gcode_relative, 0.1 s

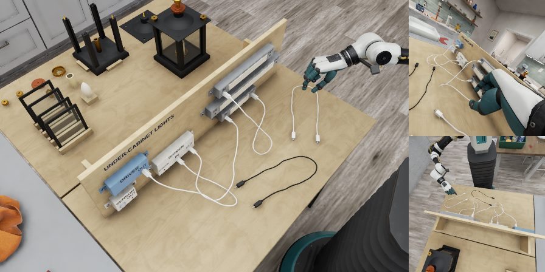R 461 -298 202, 26 34 -90, 78 48 41, 12, tips 15 28 125, 15 67 126, 6 43 74, -10 40 66, -22 39 59. Base. Camera 409 569 1058, 27 -50 -82, -89 -47 0

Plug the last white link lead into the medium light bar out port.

G91 G1 X0.9 Y3.3 Z-11.9 A1.8 B3.4 C-2.2 S11.8
